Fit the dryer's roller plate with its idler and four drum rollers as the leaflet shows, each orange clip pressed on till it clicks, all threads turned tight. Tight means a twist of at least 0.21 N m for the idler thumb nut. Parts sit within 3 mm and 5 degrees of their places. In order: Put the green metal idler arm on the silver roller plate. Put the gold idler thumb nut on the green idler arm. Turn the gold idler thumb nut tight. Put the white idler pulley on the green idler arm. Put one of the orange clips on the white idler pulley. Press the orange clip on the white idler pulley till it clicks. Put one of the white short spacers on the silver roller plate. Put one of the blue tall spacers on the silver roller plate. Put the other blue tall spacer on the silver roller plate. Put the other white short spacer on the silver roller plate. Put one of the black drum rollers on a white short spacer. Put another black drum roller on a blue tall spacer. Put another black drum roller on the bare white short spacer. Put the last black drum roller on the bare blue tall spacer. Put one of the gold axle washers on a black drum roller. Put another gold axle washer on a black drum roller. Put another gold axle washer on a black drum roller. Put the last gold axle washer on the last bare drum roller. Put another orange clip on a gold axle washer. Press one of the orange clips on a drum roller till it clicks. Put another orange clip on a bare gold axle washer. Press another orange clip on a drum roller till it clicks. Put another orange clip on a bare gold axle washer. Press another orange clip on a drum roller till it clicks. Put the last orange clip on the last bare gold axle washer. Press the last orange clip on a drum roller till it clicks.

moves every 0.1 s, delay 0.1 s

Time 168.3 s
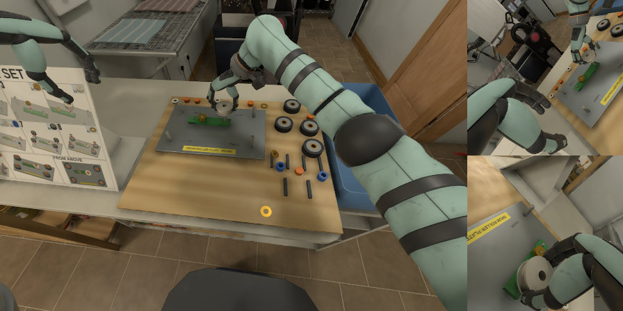C555 R490589354500600500401500513040t514509604i518563605m503562605e552559292 L436543314500600500470500405042t512488604i517434605m503433605e372521248 E507542

hold
hold
R501497498
hold
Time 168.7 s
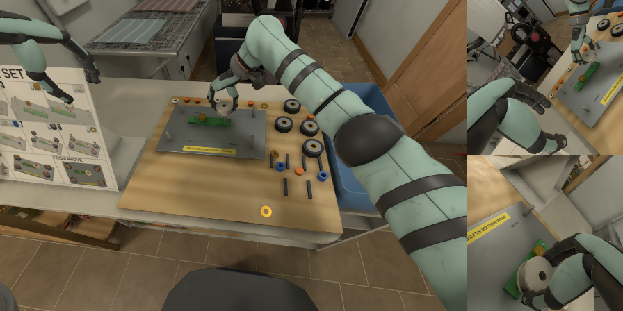C555 R490589354500600500401500513040t513509604i518563605m503563605e552559292 L436544314500600500470500405042t512488604i517434605m503433605e372521248 E507542

hold
hold
R501505497503500501500
R500510497505500501500
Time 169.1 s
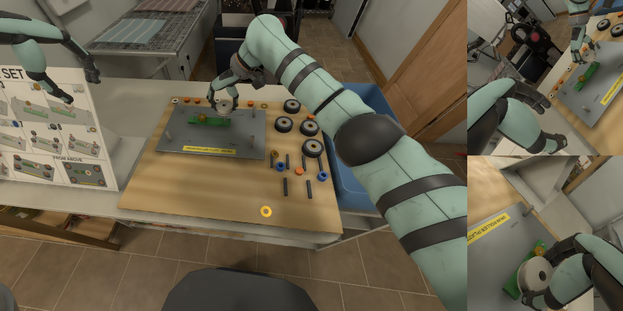C555 R490589353500600501401500513040t512510604i518563605m503563605e552559292 L436544314500600500470500405042t512488604i517434605m503433605e372521248 E507542

R501508498504500501500
R501505498
R501504498
R501502499
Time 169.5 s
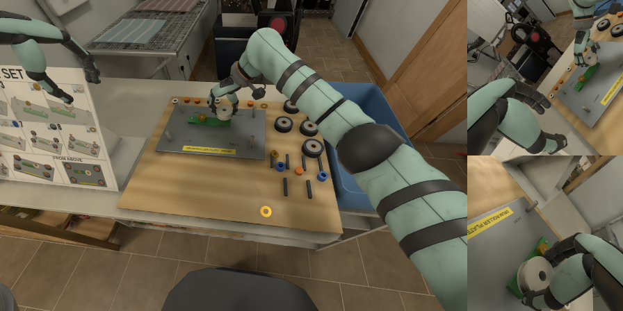C555 R490594353499600506401498513040t512510604i518563605m503563605e555563292 L436543314500600500470500405042t512488604i517434605m503433605e372521247 E507542

R501500499
R501499498
hold
hold
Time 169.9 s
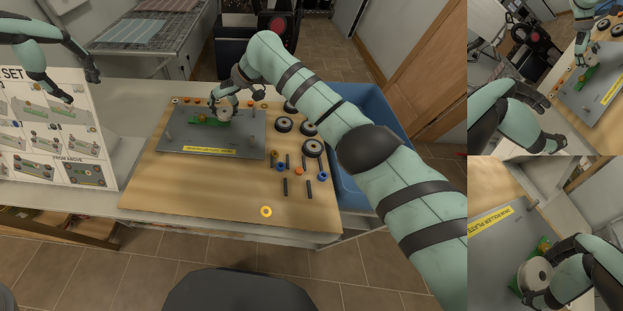C555 R490595353499600505401498513040t512510604i518563605m503563605e555564292 L436544314500600500470500405042t512488604i517434605m503433605e372521248 E507542

R501508498
R501517499t502512499
R501514499
R501506498
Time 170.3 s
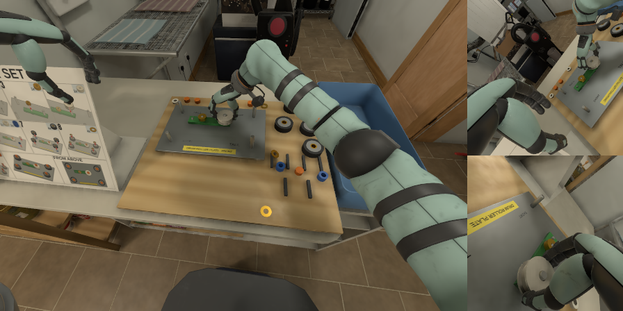C555 R490600353499600505401498513040t513510604i518563605m503563605e555566291 L436544314500600500470500405042t512488604i517434605m503433605e372521248 E507542

R501501498
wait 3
Rt500506500i500497500m500497500
Rt499500500i500499500m500500501
Rt500499500i500501500m500501500
Rt500498500i500502500m500502500
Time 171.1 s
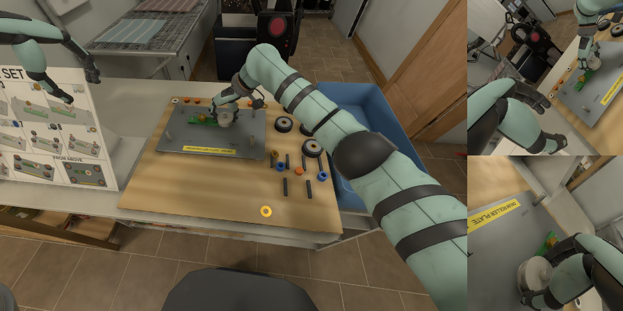C555 R490601353499600506401498513042t513508605i518563605m503563606e555567291 L436544314500600500470500405042t512488604i517434605m503433605e372521248 E507542

Rt500498500i500502500m500503500
Rt500497500i500503500m500504500
Rt500492500i500512500m500512500
Ri500515500m500512500
Rt500496500i500510500
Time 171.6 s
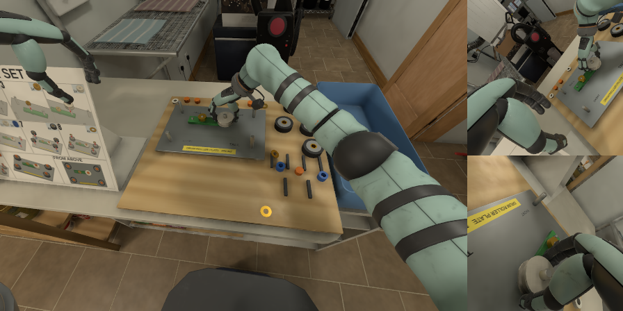C555 R490601353499600505401498513051t513504605i518568605m503568606e555567291 L436544314500600500470500405042t512488604i517434605m503433605e372521248 E507542

Rt499500500i500503500
Rt500501500i500499500
Rt500501500
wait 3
R501497498
R501492499
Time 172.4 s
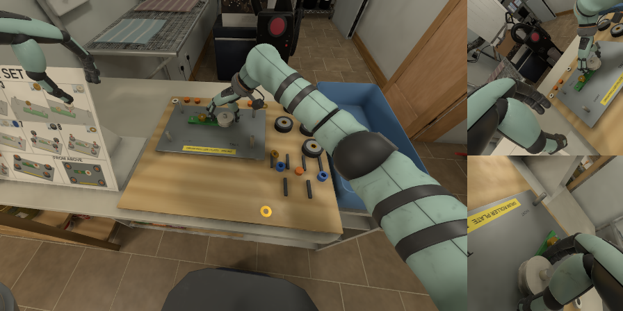C555 R490601353499600505401498513063t513501605i518577605m503577606e555567291 L436544314500600500470500405042t512488604i517434605m503433605e372521248 E507542

R501485499500501500500
R506479504500507500500
R513476513500517500500
R519481520499525501500
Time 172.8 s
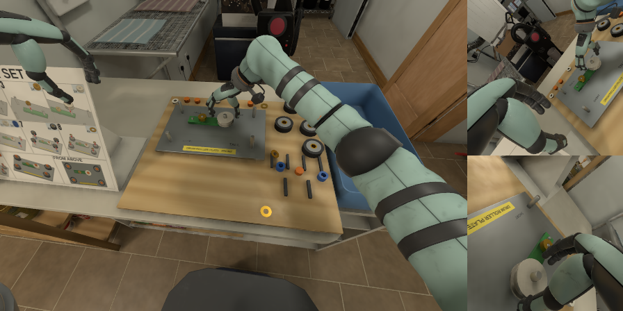C555 R491595354499600505402498518063t513501605i518577605m503577606e556565291 L436544314500600500470500405042t512488604i517434605m503433605e372521247 E507542

R523490525499527501500
R524499527499527501500
R525504528499527501500
R524507527499526501500
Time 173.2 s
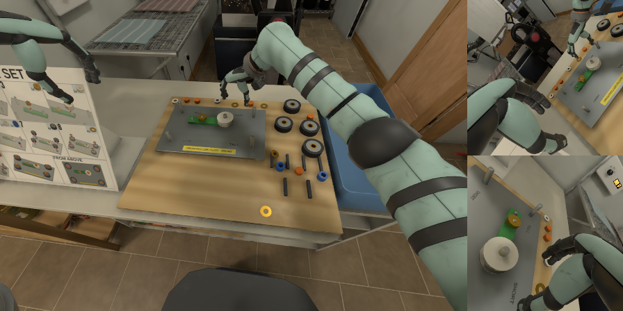C555 R500591366500600503416498555063t513501605i518577605m503577606e559561292 L436544314500600500470500405042t512488604i517434605m503433605e372521248 E507542

R524509526499526500500
R521509523500527500500
R517507518500527500500
R511504511500521500500
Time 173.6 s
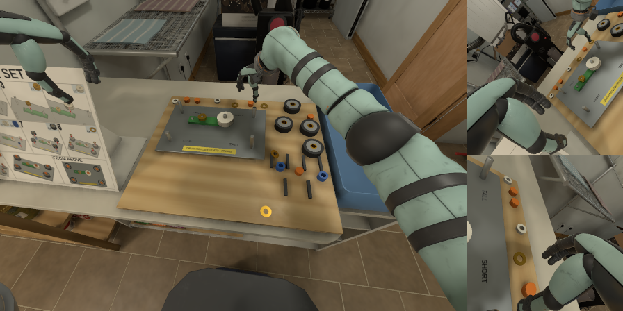C555 R510595378500600501445499584063t513501605i518577605m503577606e556558293 L436544314500600500470500405042t512488604i517434605m503433605e372521247 E507542

R505501503500510499500
hold
hold
hold
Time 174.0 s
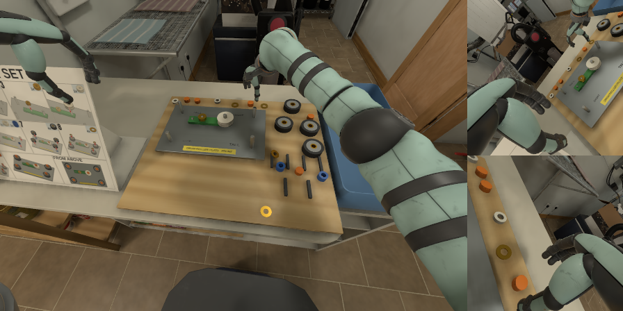C555 R513597381500600500462500593063t513501605i518577605m503577606e554557293 L436544314500600500470500405042t512488604i517434605m503433605e372521247 E507542

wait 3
R501499497
hold
R501498497
hold
